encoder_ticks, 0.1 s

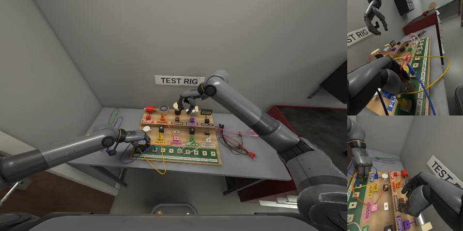R joints 40 45 -34 111 72 -72 8, 554 -60 205, -17 13 -98, 63 77 0, 27, tips 17 25 124, 25 68 125, 6 68 124, -13 40 67. L joints 16 78 -46 128 87 -31 -19, 416 156 60, -9 -23 -97, -52 84 -15, 2, tips 17 -40 123, 25 -60 125, 6 -57 125, -14 -43 57. Torso joints 751. Base. Head 0 49. Camera 128 0 643, 66 0 -75, 0 -100 0
2499,2559,1662,3310,2863,1226,2137,27,17,25,124,25,68,125,6,68,124,-13,40,67,2227,2937,1522,3504,3039,1696,1830,2,17,-40,123,25,-60,125,6,-57,125,-14,-43,57,751,0,0,2048,2048,2601

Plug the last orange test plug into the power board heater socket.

2500,2559,1662,3310,2863,1226,2137,27,17,25,124,26,69,125,6,68,124,-13,40,66,2209,2941,1522,3508,3030,1721,1814,0,20,-61,114,24,-48,120,6,-45,119,-13,-42,56,750,0,0,2048,2048,2601
